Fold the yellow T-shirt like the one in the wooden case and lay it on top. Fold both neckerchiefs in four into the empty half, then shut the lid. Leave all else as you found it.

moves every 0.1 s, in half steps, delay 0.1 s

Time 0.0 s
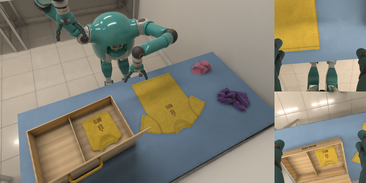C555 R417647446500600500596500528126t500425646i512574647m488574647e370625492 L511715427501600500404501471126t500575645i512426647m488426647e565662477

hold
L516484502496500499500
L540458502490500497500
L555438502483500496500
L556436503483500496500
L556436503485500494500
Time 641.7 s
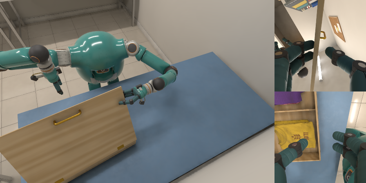C555 R408675377500600500451500587044t500469646i512530647m488530647e342648392 L488674357413500450544455422018t500518645i512483647m488482647e573711442

L493508510497500498500i500501500
L490512517493500495500
L488516521491500496500e507506517
L486522527489500495500
L483526530489500495500
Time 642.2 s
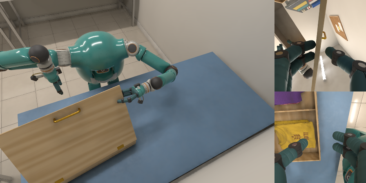C555 R408675377500600500451500587044t500469646i512530647m488530647e342648392 L485678362413500450542448426017t500518645i512484647m488484646e574712445

L482528532489500492500
L482530532489500492500m500502500
L482532529487500493500
L484530526489500495500
L487528522492500494500e503508520
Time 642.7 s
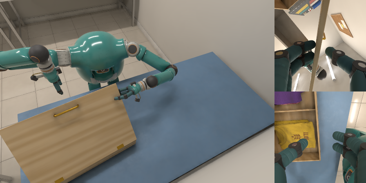C555 R408675377500600500451500587044t500469646i512530647m488530647e342648392 L481686371413500450539438432017t500518645i512484647m488482647e576717451

L489526519493500495500m500504499e503506517
L491520516495500497500e502508511
L493516510497502498500e501508508
L498506503e500502503
Lm500505498e498500499
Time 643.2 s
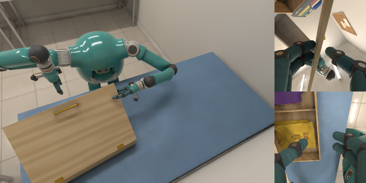C555 R408675377500600500451500587044t500469646i512530647m488530647e342648392 L479691375413500451537434435017t500518645i512484647m488482647e576718455

L500500500
hold
hold
R502500494 L499502502m500506498
R505500489502500501500 L498506503498498499500
R507500483505500503500 L497510505497500498500
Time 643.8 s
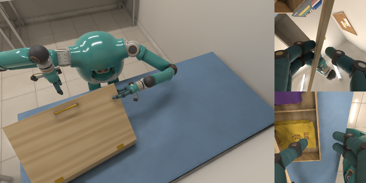C555 R409675376500600501451499587044t500469646i512530647m488530647e342648391 L478692375413500450537433435017t500518645i512484647m488483647e576718455

R511498478505500503500 L497512508497500498500e494522505
R513498472507500505500 L496514509496500499500e491528506
R514498470508500506500 L495516511496500499500e493524507
R516498467508500506500 L495518511497500498500e496518509
R518498464508500506500 L495520511497500498500e497514510
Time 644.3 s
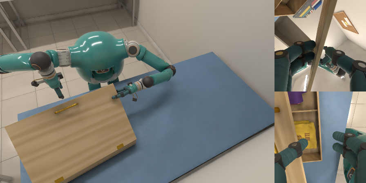C555 R412675369495600508451491587044t500469646i512530647m488530647e350646386 L477696378413500451535430438017t500518645i512484647m488483646e575724457

R517502463508500506500 L493522513497500498500
R516508464508500506500e533494482 L493522513497500498500
R516514467508500503500e529496484 L493522510497500498500
R515518469506500502500e526500484 L493522510497500498500
R514522470507500505500 L496522509497500498500
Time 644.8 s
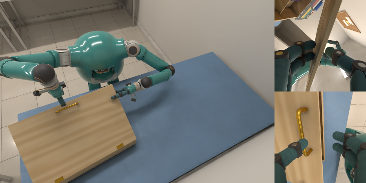C555 R416677359491598516452482586044t500469646i512530647m488530647e358646381 L475702381413500451534427440017t500518645i512484647m488483646e574727460

R511518474505500503500 L497518508
R512516477505500503500 L495516507498500499500
R510514480503500502500 L495514507498500499500
R508512486503500502500 L497512505497500500500
R505508489 L498508503m500505499
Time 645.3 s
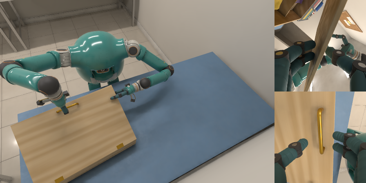C555 R419681354488597521452476585044t500469646i512530647m488530647e364647377 L474706383413500450533425442017t500518645i512484647m488483646e573730463

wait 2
R500500500
hold
R500502500t500501500
R498508503i500499500m500499500
R494516508t500503500i500497500m500497500
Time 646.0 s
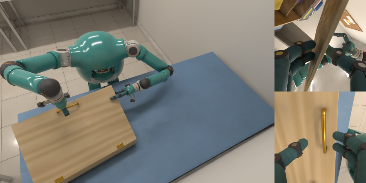C555 R420682353488597521452476585044t500469646i512530647m488530647e364648377 L474707383413499451533425442017t500518645i512484647m488483647e573731463

R492526514t500506498i500496499m500496499e483502507
R491534516t500504500i500497500m500497500
R490536517t500505499i500497500m500497500
R491536516t500510497i500492498m500492498
R491530513t500501500i500499500m500499500
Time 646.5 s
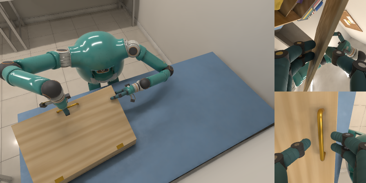C555 R417690357488597521452476585033t500476645i512525646m488526646e359650378 L474707383413500451533425442017t500518645i512484647m488483647e573731463

R493520510t500506499i500495499m500495499 L500500500500500500500
R497510505t500495502i500502501m500501501 Lm500506498
Rm500501501
hold
hold
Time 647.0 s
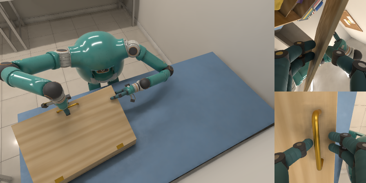C555 R416694358488597521452476585030t500476645i512523646m488523646e357651379 L474707383413500451533425442017t500518645i512484647m488484647e573731463

R501500498t500502500i500497500m500498500
R502498497t500505499m500497499
R503498495t500503500m500497500
R503498495i500499500m500499500
Rt500509497i500493498m500493498
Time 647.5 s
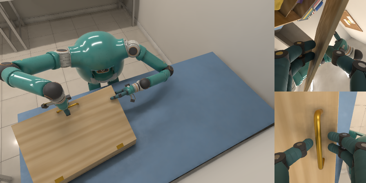C555 R417694357488597521452476585025t500479645i512521646m488521646e358651378 L474707383413500451533425442017t500518645i512484647m488484647e573731463

Rt500502500i500498500m500498500
Rt500503500i500498500m500497500
Rt500508498i500494499m500494499
Rt500499501i500501501m500501501
Rt500506498i500495499m500495499 Lm500505498
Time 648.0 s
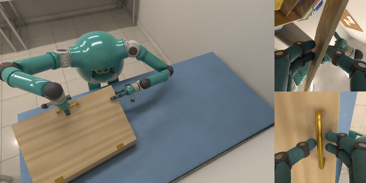C555 R417694357488597521452476585012t500486644i512515645m488515645e358651378 L474707383413500451533425442017t500518645i512484647m488484647e573731463

Rt500508497i500493498m500493498
Rt500515494i500488496m500488496
Rt500515493i500488496m500488496 Lm500505499
Rt500514494m500491497
Rt500514494i500491497m500491497
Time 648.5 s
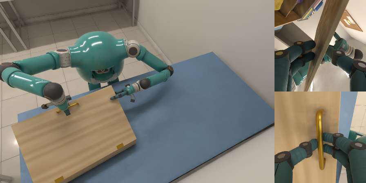C555 R417694357488597521452476585000t500491643i512507644m488507644e358651378 L474707383413499451533425442016t500518645i512484647m488485646e573731463

Rt500514493i500493497 Lm500503499
Rt500514493i500493497m500493497
Rt500514493i500493497 Lm500501499
Rm500494498 Lm500500499
Rt500514493m500494498 Lm500499500
hold
Rt500514493i500493498 Lm500498501
Rm500493497 Lm500497501
Ri500492497 Lt500504500i500495500m500493501
Rt500515492m500492497 L505498503
